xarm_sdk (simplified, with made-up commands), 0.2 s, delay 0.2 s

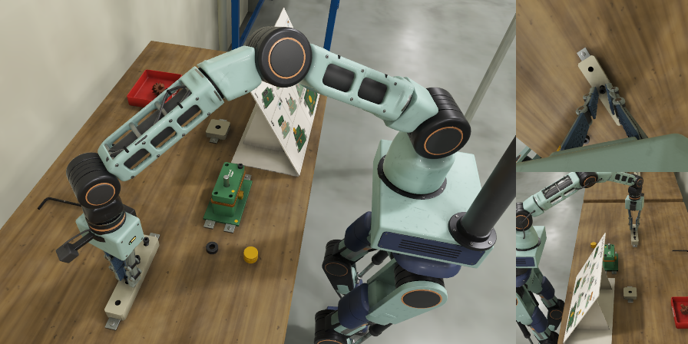R 581 325 55, 0 1 -100, 96 -27 0, 21. Base. Camera 254 703 822, 12 -68 -72, -98 -21 3
arm.set_servo_cartesian([581.2, 325.3, 55.0, 179.8, -0.4, 74.6])
arm.set_gripper_position(127)
base.move(0.0, 0.0, 0.0)

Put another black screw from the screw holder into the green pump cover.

arm.set_servo_cartesian([581.9, 325.1, 54.9, 179.8, -0.5, 74.6])
arm.set_gripper_position(0)
base.move(-0.1, -0.2, 0.0)
